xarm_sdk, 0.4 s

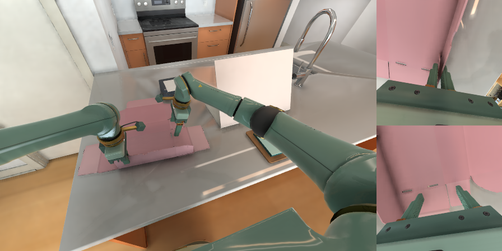R 564 -108 42, 2 25 -97, 100 -7 0, 80. L 454 103 52, 1 0 -100, -100 4 -1, 9. Base. Camera 126 -25 520, 65 -22 -73, -32 -95 0
right.set_servo_cartesian([563.7, -107.5, 42.2, 179.8, -14.7, 85.8])
right.set_gripper_position(618)
left.set_servo_cartesian([453.5, 103.1, 52.5, -179.3, 0.2, -92.3])
left.set_gripper_position(71)
base.move(0.0, 0.0, 0.0)

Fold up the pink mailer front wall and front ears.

right.set_servo_cartesian([514.1, -114.3, 105.2, 179.6, -12.7, 86.2])
left.set_servo_cartesian([407.8, 94.1, 52.0, -179.7, 0.4, -92.8])
left.set_gripper_position(40)
